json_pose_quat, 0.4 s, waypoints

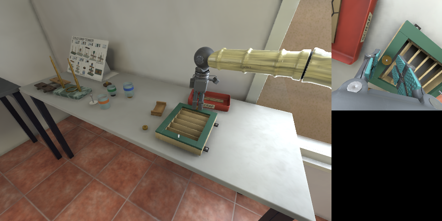R 792 -13 76, 0 0 -100, -100 0 0, 42. Base. Camera 136 17 497, 79 16 -59, 20 -98 0
{"arm": {"position": [0.792, -0.013, 0.076], "rotation": [0.002, -0.707, 0.707, -0.001], "gripper": 0.042}, "base": [0.000, 0.000, 0.000]}

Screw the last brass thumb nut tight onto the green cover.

{"arm": {"position": [0.775, 0.012, 0.098], "rotation": [0.002, -0.842, 0.540, 0.000], "gripper": 0.045}, "base": [0.000, 0.000, -0.001]}
